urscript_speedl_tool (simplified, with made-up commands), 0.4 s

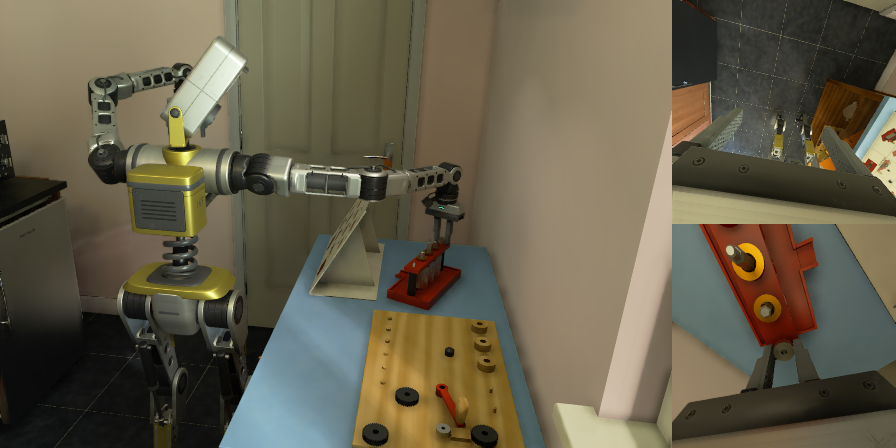R 350 636 1598, 0 100 0, -78 0 63, 26. L -522 399 1956, 0 100 0, 99 0 -14, 110. Base. Camera 1626, 1 35 94, 100 -3 0

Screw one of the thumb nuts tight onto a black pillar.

right: speedl(in_tool([0.000, 0.000, 0.000, 0.00, 0.00, -0.48]), a=5)
right: rq_move(159)
left: speedl(in_tool([0.000, 0.000, 0.000, 0.00, 0.00, 0.00]), a=5)
left: rq_move(0)
set_base([0.000, 0.000, 0.000])
